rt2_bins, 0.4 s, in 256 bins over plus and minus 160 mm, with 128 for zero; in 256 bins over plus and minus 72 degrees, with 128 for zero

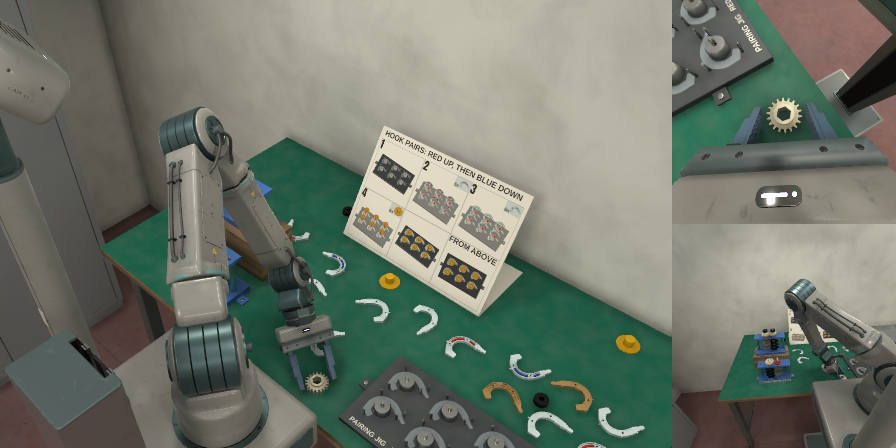R 291 -3 838, -29 -60 -75, -90 44 0, 59. Base. Camera -274 -589 1971, 55 51 -66, 67 -74 -1

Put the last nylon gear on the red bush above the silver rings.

0 128 128 128 128 128 128 179 128 128 128
